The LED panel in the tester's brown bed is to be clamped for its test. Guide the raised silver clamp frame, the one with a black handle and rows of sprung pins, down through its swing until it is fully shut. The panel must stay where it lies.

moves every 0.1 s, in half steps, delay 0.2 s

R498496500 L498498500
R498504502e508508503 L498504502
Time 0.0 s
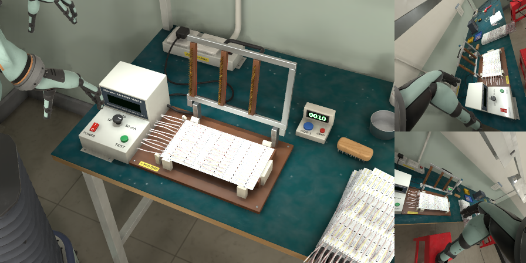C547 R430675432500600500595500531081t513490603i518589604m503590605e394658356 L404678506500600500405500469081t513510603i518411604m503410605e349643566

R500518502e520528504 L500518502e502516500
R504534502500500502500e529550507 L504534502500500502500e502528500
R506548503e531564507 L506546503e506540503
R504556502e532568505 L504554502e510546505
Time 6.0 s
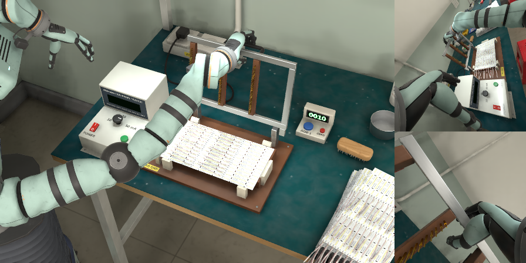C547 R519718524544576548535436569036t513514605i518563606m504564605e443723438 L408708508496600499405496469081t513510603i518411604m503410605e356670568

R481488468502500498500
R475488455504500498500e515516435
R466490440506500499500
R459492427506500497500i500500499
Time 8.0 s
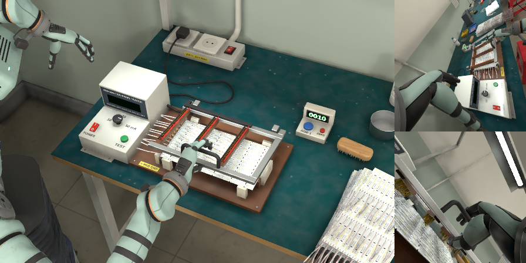C547 R489756465551560562527420554037t513514604i518564606m504564605e422761364 L408708507496600499405496469081t513510603i518411604m503410605e356670568

R496514498
R496508500t500502500
R496506500
R496504500
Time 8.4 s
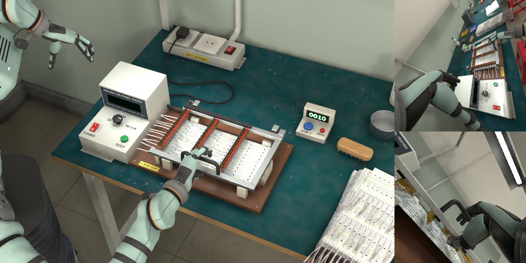C547 R488760464551559562527420553036t513515604i518564606m504564605e420764364 L408708507496600499405496469081t513510603i518411604m503410605e356670568

R496502500500500498500t500502500
R496500500
R496500500
R498500500
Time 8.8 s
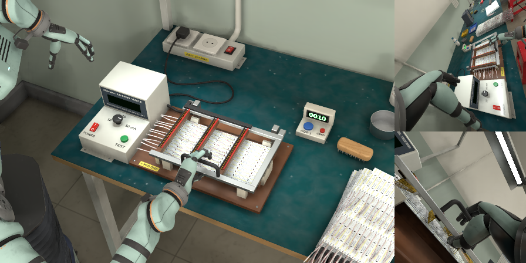C547 R488761464552558563527419553036t513515605i518564606m504564605e419765364 L408708507496600499405496469081t513510603i518411604m503410605e356670568

R498500500
R496502500t499502500
R496502500
R498502502t499499500i500502500m500502500
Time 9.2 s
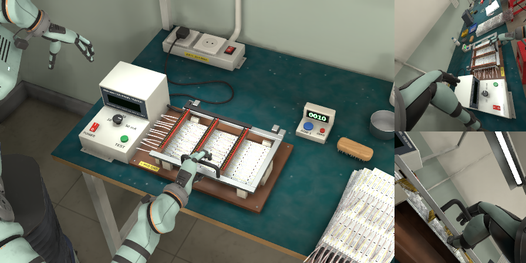C547 R488762464552558563527419553035t513516605i518564606m504564605e419766364 L408708507496600499405496469081t513510603i518411604m503410605e356670568

R498502502t500491500i500508500m500508500
R498500500t501487500i500511500m500511500
hold
R496498500
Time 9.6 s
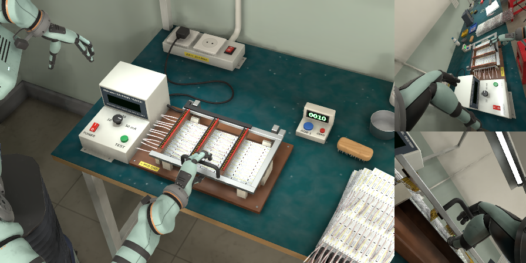C547 R488763464552558563527419553048t512510605i518571606m504570605e419766364 L408708507496600499405496469081t513510603i518411604m503410605e356670568

hold
Rt500499500
hold
hold
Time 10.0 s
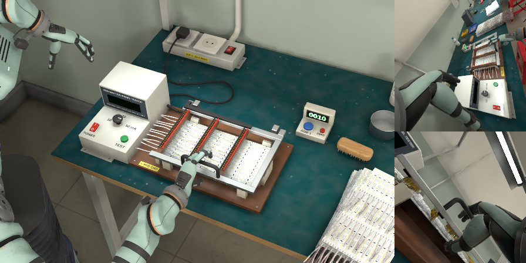C547 R488764464552558563527420553058t513504605i518575606m504575605e418766364 L408708507496600499405496469081t513510603i518411604m503410605e356670568

R500496502
R500496504
R500496504
hold
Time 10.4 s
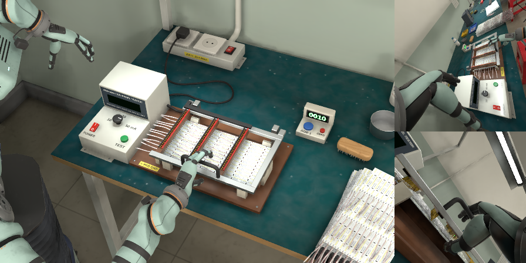C547 R488764464552558563527420553059t513503605i518575606m504575605e419766365 L408708507496600499405496469081t513510603i518411604m503410605e356670568

hold
R494492497t500498500i500503500m500503500
R489486493t500492500i500508500m500509500
R484478484t500487499i500510500m500514500
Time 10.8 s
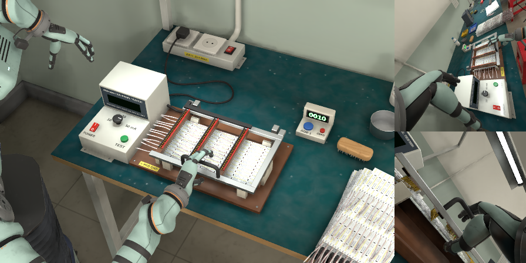C547 R488763464552558563527420553060t513503605i518575606m504575605e419766364 L408708507496600499405496469081t513510603i518411604m503410605e356670568

R476468475t500489499i500510499
R469456467i500506499
R466444462i500503499
R460430456
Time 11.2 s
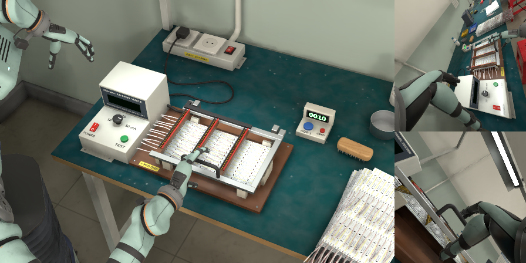C547 R484757459552558562527420553081t513491604i518588605m503589605e415762359 L408708507496600499405496469081t513510603i518411604m503410605e356670568

R457422451t500499500
R458422455
R466430464
R476448475
